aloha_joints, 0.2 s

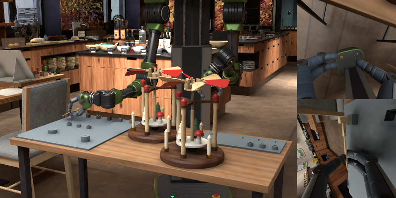R joints 36 10 76 -94 -76 -83, 365 -685 41, -26 -75 -61, 25 56 -79, 0, tips 0 -7 144, 12 7 146, -12 6 146. L joints -18 -6 129 45 -107 108, 382 39 109, 14 -9 -99, -29 -96 4, 40, tips 0 29 129, 12 -28 131, -12 -28 130. Torso joints 612. Base. Camera 2404 -277 539, -98 0 -21, 0 100 -1
[-0.313, -0.102, 2.257, 0.782, -1.868, 1.883, 0.32, 0.000, 0.029, 0.129, 0.012, -0.028, 0.131, -0.012, -0.028, 0.130, 0.620, 0.175, 1.326, -1.635, -1.323, -1.443, 0.00, 0.000, -0.007, 0.144, 0.012, 0.007, 0.146, -0.012, 0.006, 0.146, 0.612, 0.000, 0.000, 0.000]

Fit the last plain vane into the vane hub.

[-0.313, -0.102, 2.257, 0.782, -1.868, 1.883, 0.32, 0.000, 0.029, 0.129, 0.012, -0.028, 0.131, -0.012, -0.028, 0.130, 0.610, 0.167, 1.466, -1.598, -1.326, -1.574, 0.00, 0.000, 0.009, 0.135, 0.012, -0.006, 0.140, -0.012, -0.010, 0.139, 0.612, 0.000, 0.000, 0.000]
